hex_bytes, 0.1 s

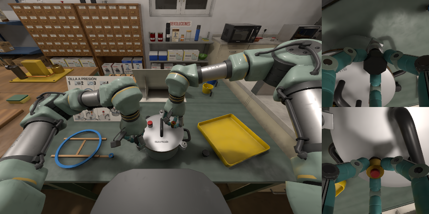R 62 416 335, 0 100 0, -54 0 84, 20, tips 0 -18 146, 15 8 146, -16 9 146. L -97 409 241, 0 100 0, -99 0 -11, 29, tips 0 22 146, 20 -11 146, -21 -12 146. Base. Head 0 42. Camera 577, 0 68 74, 100 0 0

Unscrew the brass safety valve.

8008008007FF80083AF3F8007CD80183382681A7C081A81A8047FD8007FF805838E3680085A81A85A7DA8267A67C0826800800800800800
